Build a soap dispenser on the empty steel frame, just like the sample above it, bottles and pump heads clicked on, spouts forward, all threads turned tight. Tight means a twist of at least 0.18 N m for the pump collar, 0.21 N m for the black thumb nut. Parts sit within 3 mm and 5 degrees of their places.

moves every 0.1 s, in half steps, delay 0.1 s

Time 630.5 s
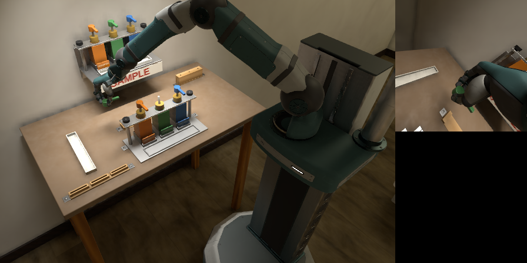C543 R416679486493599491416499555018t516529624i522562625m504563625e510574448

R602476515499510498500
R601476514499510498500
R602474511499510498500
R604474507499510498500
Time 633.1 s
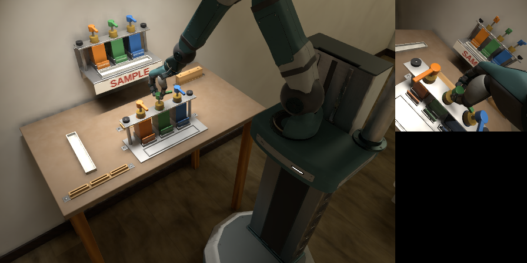C543 R465673489494600492427501568019t516529624i521562625m504563625e536551445

R500500500t500502500i500498500m500499500
R500502500t500499500i501501500m500501500
Rt500497500i501503500m500503500
R502498499t500495500i500505500m500505500
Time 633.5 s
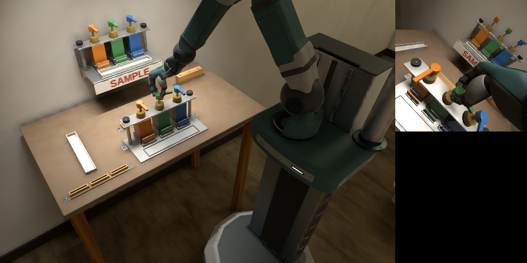C543 R465673489494600492427501568021t516528625i521563626m504564625e536551445

R502486499t500490500i500512500m500511500
R500472500t499493500i499509500m500509500
R500474500m500505500
R500482500
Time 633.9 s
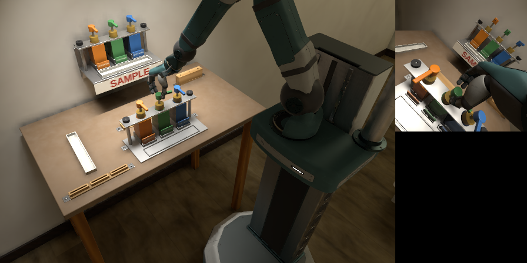C543 R465670489494600492427501568038t516520625i521573626m504573625e537549444

R498490501
hold
R500498500
hold
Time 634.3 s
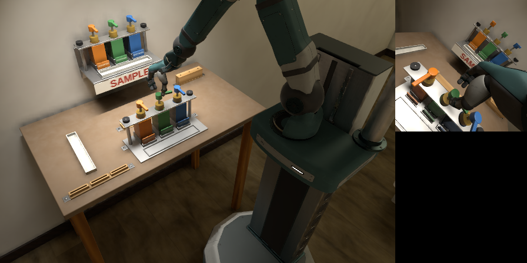C543 R465668489494600492427501568040t515519625i521574626m504574625e539548443

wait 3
R504498510502500499500t500507500i500494500m500495500
R510496520503498498500
R512496526505498497500t500507500i500494500m500495500
R512498526505498497500t500506500i500494500m500495500
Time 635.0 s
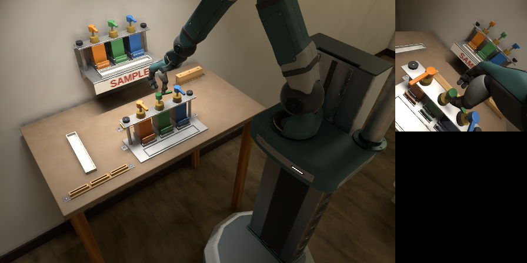C543 R466667491495600493426501568032t515523625i521570626m504571625e539548443

R512500526505496497500t500505500i500494500m500495500
R513500525505496497500t500505500i500494500m500495500
R514500526505498497500t500505500i500493500m500495500
R513502525505498497500t500505500i500494500m500495500
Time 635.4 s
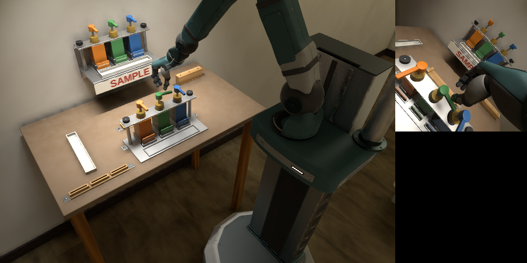C543 R469667496498600497425500566019t516530625i521563626m504565625e540549445

R510516520t500505500i500495500m500495500
R508528509503498498500t500505500m500494500
R512526490t500510497i500492498m500497499
R519516471500498500500t500502499i500498499
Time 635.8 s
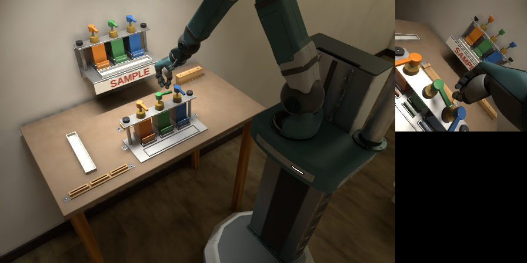C543 R471670500500600500424500565007t516536625i521557626m504559626e539550448

R526508455500496500500i500501500m500499500
R524502449500494500500
R515500450500492500500
R506500454499492498500
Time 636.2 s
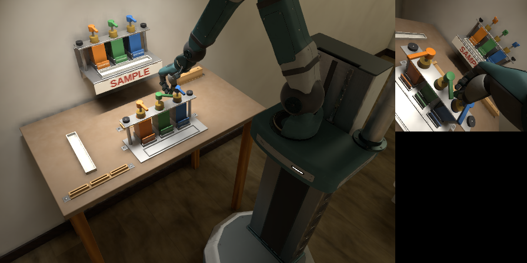C543 R476672492500600500422499563003t516538624i521556625m504557625e541548445

R499502465499494498500
R497500476500496500500
hold
R498498497
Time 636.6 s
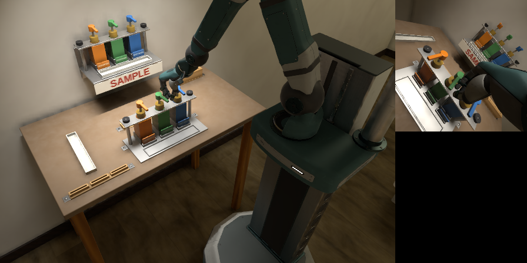C543 R477672485500600500419500559003t516538624i521556625m504556625e542547442

R501484502
R502470506499502498500
R481472512500500500500
R458486515500498500500
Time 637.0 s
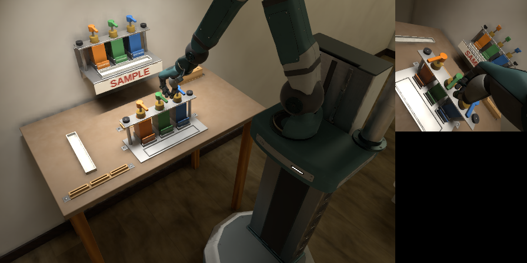C543 R477669485500600500419500559003t516538624i521556625m504556625e544545440

R448500515499496498500
R452504514500496500500
R472508508
R489510502
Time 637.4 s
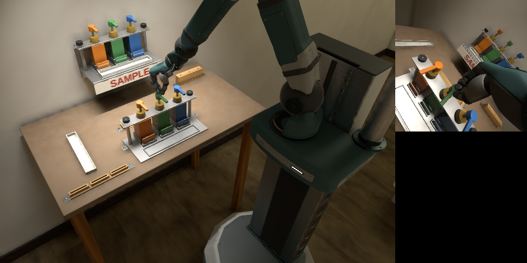C543 R467668488501600500418501557003t516538624i521556626m504556625e540548442

R497508499
hold
R501506497
hold
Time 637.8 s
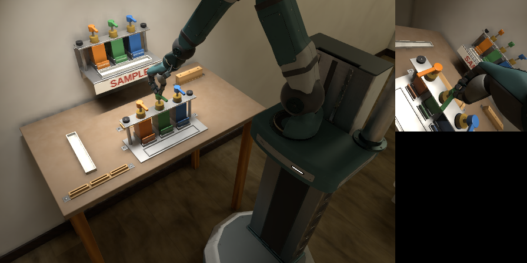C543 R466669489500600500418500557003t516538624i521555625m504555625e538549443

Ri501501500
Rm500502501
hold
R502506499i500502501
